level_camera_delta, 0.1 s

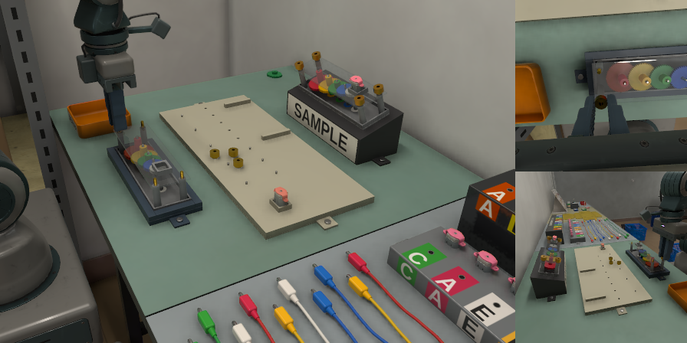R -227 381 768, 0 100 0, 50 0 -87, 16. Camera 1275, 1 53 85, 100 -1 0

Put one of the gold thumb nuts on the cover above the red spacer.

R500500500500513500493
